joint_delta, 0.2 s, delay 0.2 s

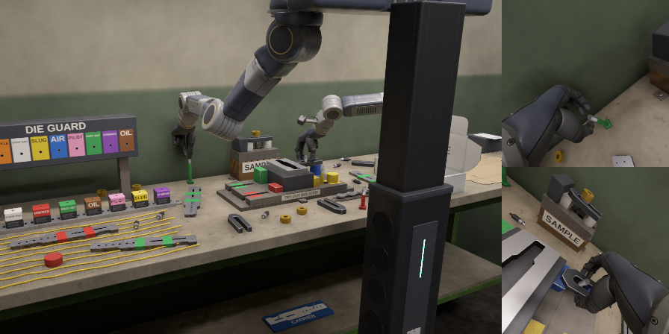R joints 49 48 -106 97 12 -65 66, 481 -121 90, 0 0 -100, 100 0 0, 41, tips 15 18 124, 24 74 125, 7 74 125, -10 42 56, -22 42 51. L joints 24 48 -37 47 29 -52 -5, 683 257 111, 1 0 -100, -99 11 -1, 20, tips 16 -30 123, 23 -68 125, 6 -64 124, -10 -41 64, -21 -39 58. Torso joints 746. Base. Camera -849 816 518, 85 -45 -27, -47 -88 1

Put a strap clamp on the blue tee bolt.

R515547538588552430482512t500494500i500506500m500506500r500499508l501498506 L475495506414515574471507t499507502i501499501m500495502r500501501l500500501 B500500500
